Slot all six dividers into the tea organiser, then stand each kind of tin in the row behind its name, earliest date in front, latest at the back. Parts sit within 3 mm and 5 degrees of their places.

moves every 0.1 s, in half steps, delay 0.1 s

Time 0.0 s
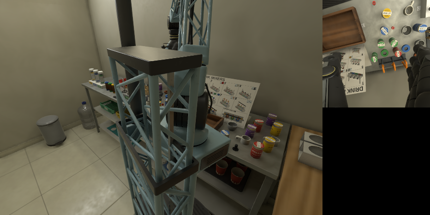C528 R522557518500600500449500586152t500408676i530590678m500590678r470590678e533446410

hold
R515502487
R537506466500502500500
R560508443500506503500
R574510431497512507500
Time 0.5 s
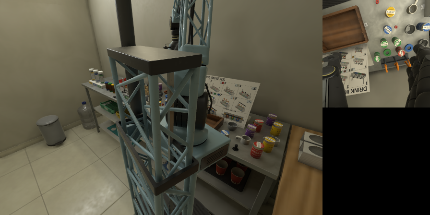C528 R529558511499600500450500587152t500408676i530590678m500590678r470590678e533444404

R582512425496516508500
R584514424496518508500
R582514423496518508500
R581512424494518509500
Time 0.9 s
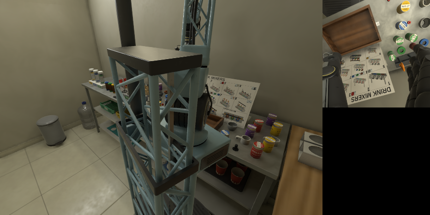C528 R547561495493600498462499592152t500408676i530590678m500590678r470590678e534441393

R584514424494518509500
R584514424496518508500
R584512424496518508500
R582512425496518508500
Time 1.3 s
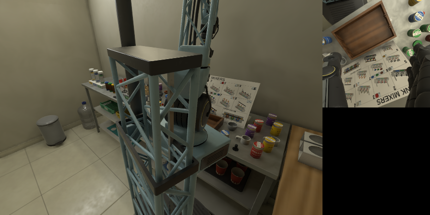C528 R564564479486599497475499597152t500408676i530590678m500590678r470590678e535440387

R582514425496516508500
R584514424497518507500
R584514424499518508500
R582514423499518508500
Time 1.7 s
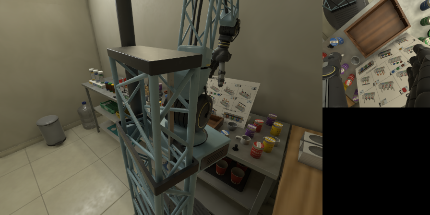C528 R582567462479598498488499599152t500408676i530590678m500590678r470590678e538439383

R584514424497518510500
R581514424497518510500
R582514425499518508500
R582512423499516506500
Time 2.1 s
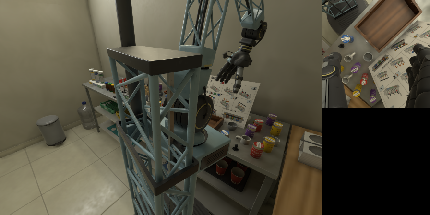C528 R599570446471596501502499600152t500408676i530590678m500590678r470590678e544440383

R582512423500516507500
R582514425499516508500
R577514432499514506500
R565512440500508503500
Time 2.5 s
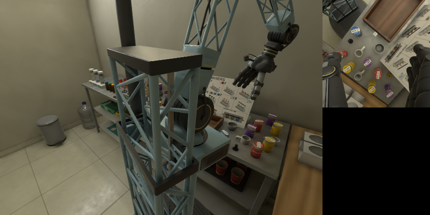C528 R617572430466594505513500599152t500408676i530590678m500590678r470590678e554442383

R540506460498504501500
R517502483
hold
hold
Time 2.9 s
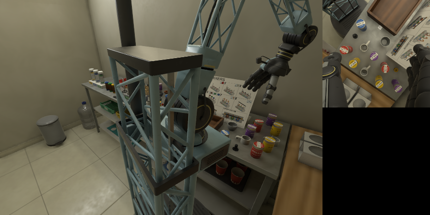C528 R622573425466594505515500599152t500408676i530590678m500590678r470590678e557443383

hold
B500500501
B500500505
R500500500 B500500510
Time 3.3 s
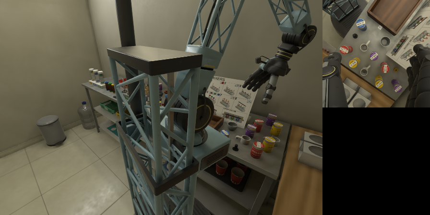C528 R622573425466594505514500599152t500408676i530590678m500590678r470590678e557443383

B500500516
B500500521
R498500501 B500500526
B500500530
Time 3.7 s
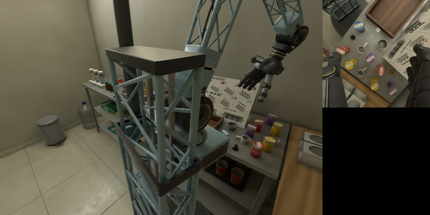C528 R618573432466594503508500600152t500408676i530590678m500590678r470590678e556443386

B500500535
B500500540
B500500544
B500500548
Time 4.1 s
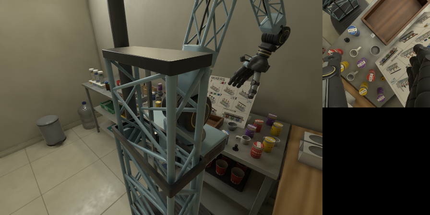C528 R608573444466594499497500600152t500408676i530590678m500590678r470590678e552443391

R501500502 B500500552
B500500557
R498500501 B500500560
B500500564
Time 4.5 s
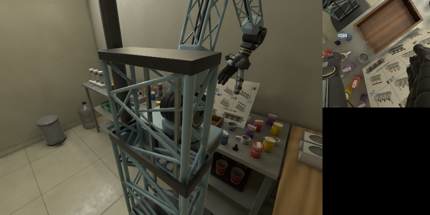C528 R592573459466594493480500598152t500408676i530590678m500590678r470590678e546443398

B500500567
B500500570
B500500572
B500500574
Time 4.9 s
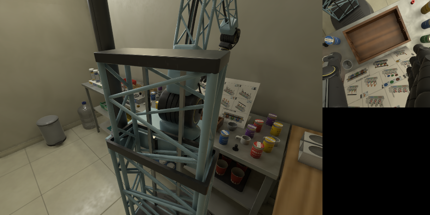C528 R569573474469594486460500592152t500408676i530590678m500590678r470590678e537443404

B500500577
B500500579
B500500580
B500500581
